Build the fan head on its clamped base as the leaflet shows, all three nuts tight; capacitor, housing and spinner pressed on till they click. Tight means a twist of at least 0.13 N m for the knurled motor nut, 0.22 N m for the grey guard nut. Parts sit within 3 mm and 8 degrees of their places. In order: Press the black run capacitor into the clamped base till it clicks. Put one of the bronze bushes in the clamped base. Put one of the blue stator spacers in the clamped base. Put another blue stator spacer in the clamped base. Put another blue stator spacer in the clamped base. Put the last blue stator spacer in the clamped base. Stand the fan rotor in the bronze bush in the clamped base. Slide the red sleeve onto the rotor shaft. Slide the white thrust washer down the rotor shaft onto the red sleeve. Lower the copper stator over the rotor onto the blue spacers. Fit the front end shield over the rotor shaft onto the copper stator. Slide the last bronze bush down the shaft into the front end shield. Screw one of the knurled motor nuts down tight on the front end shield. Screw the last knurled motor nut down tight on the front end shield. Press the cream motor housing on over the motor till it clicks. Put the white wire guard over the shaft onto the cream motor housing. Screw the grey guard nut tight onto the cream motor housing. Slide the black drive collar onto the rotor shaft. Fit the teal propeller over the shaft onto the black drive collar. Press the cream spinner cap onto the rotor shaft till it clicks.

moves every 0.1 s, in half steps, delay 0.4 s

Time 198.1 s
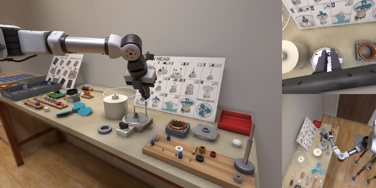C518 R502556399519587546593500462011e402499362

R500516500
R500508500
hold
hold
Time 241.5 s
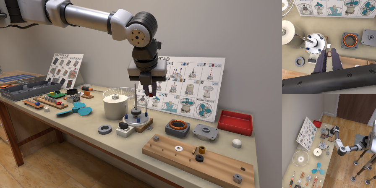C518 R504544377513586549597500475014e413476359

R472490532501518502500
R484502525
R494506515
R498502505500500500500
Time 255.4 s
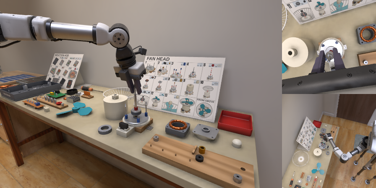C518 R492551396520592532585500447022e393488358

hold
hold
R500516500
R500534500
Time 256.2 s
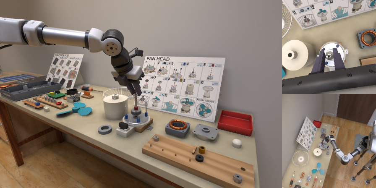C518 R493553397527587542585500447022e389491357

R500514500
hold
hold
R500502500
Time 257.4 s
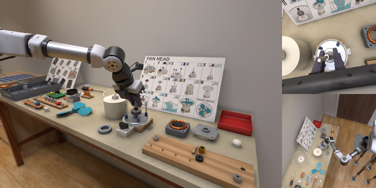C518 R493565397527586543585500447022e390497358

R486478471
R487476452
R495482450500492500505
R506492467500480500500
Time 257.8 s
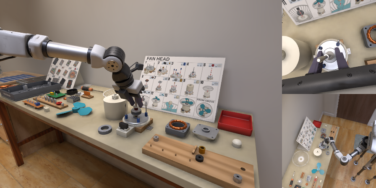C518 R492565396527587542585500447032e389497358

R520500482500470500510
R525504491498466501500e560496521
R527506492498464501513
R532508491500464500500
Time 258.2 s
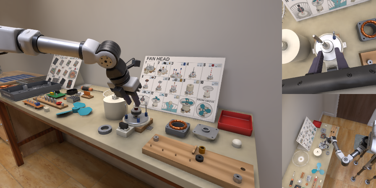C518 R490560388526586543586500449032e386494356

R536510491500464500506
R539510492500464500500
R539508492500464500505
R539510492500464500500
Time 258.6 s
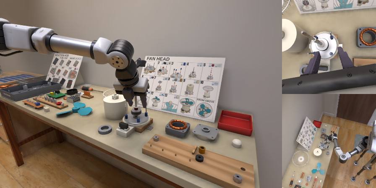C518 R495560385515587548596500471047e398494360

R539510492500464500505
R539510492500464500500
R539508492500464500506
R541510491500464500500
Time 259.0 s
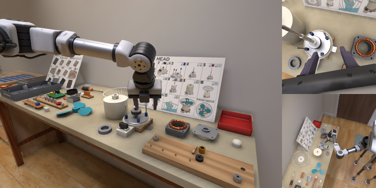C518 R503562383502587550600500497058e414496363

R540510489500464500505
R541510491500464500500
R540510489500464500505e572508485
R538510490501464502500
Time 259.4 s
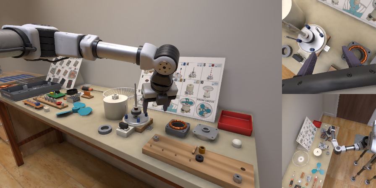C518 R511564382488587548597500524069e430500364

R538508490501464502506
R536510491500464500500
R534510490501464497505
R530510492502464499500e559478474
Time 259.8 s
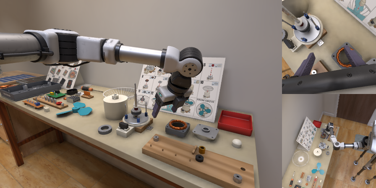C518 R520567380475587543587500550079e445503361

R530510492500468500504
R532508496500472500500
R531516498500480500500
R528518505
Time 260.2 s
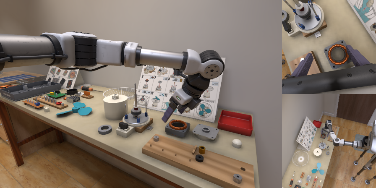C518 R527569378464587535570500571090e459506356

R519516505
R509508504
hold
hold
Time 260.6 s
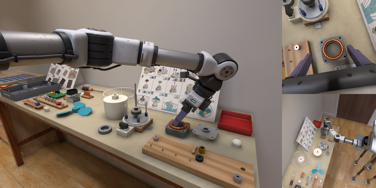C518 R534571377458587527554501584094e471505350

hold
R497508502
R491516505
R490524506500498500500
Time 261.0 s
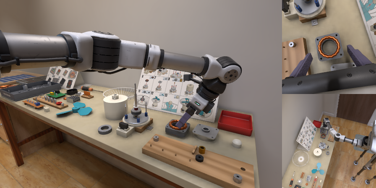C518 R537573377457586527553500584094e474507348

R489526509
R489526509
R488524507
R490522506
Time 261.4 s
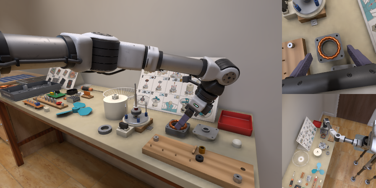C518 R536575378458586527553500585094e473507348

R491520505
R495512503
R498504501
hold
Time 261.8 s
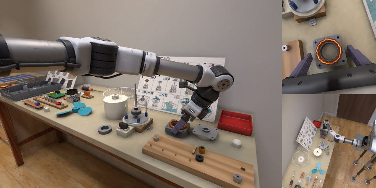C518 R533581379457586526553500585094e472510349

R500500500500500500460
R500500500500500500460
R500500500500500500460
hold
R500500500500500500460
R500500500500500500490
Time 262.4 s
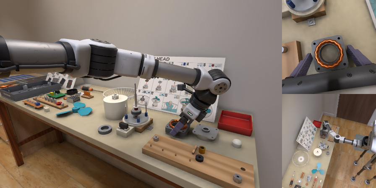C518 R532583380457587526553500585094e471511350

R500500500500500500490
R500500500500500500490
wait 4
R500484500
R498466501
R491442500
R485428497500504500500
R478432498500516500500
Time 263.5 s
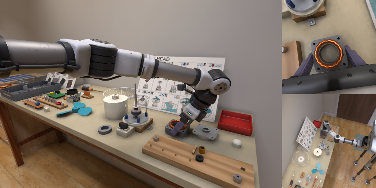C518 R532583380457587526553500585080e471511350

R475446500500528500500
R470456501500534500500
R465458499500536500500
R460458497501536502500
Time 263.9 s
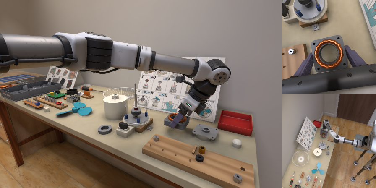C518 R530573380458587527554500584080e467506352

R458460498501536502500
R460460497500536500500
R460460497498534501500
R460460497498534501500
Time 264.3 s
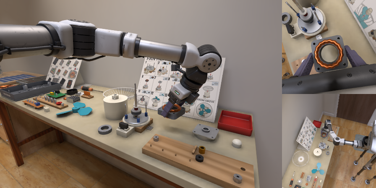C518 R524564380466587536572500569080e455497358

R460462497501536502500
R459462496501536502500
R459460496500536500500
R459460496500536500500
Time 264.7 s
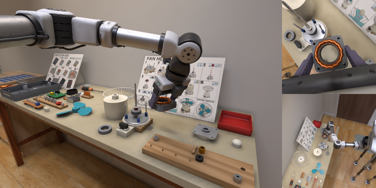C518 R515556380477587544588500548080e441490361

R459460496500536500500
R459460496500536500500
R459462496500534500500
R459460496502534499500
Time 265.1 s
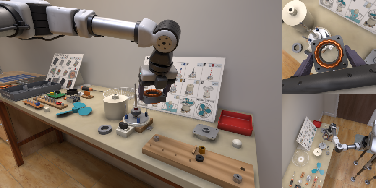C518 R506548379489587549598500522080e425483362

R460460495503536501500
R460462495501536502500
R463466496500536500500
R468472500500536500500
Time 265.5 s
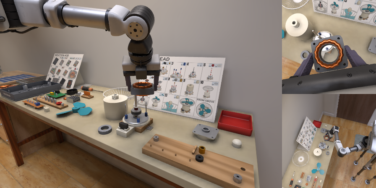C518 R498541378502587549600500495080e407478360

R472478504500534500500
R476488511500528500500
R483498519500522500500
R494510522500512500500
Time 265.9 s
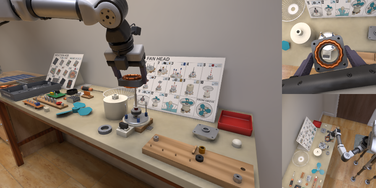C518 R489533377516587547595500469080e390477354

R503516521
R504510511
hold
R499494498502500499500
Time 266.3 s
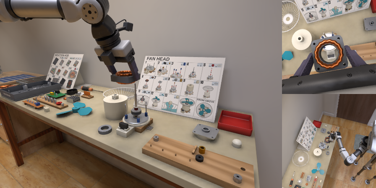C518 R484531379525587543586500449080e380480350

hold
R501496502
R507496512
R515496526
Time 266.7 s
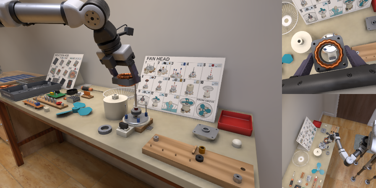C518 R485534382526587542585500448080e380482351

R521496541
R525498548
R523508545
R518522536
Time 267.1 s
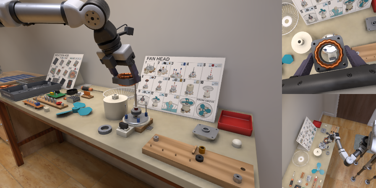C518 R485534383526587542585500447080e380482351

R509540520
R503556505
R499564498
R498564497
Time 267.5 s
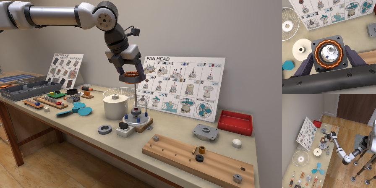C518 R490535393526587542585500447080e386483354

R500560496
R499550498
R499534498500502500500
R499520498
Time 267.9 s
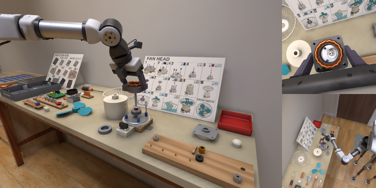C518 R492547396526587543585500448080e388490356

R499514498
R499512498
hold
hold
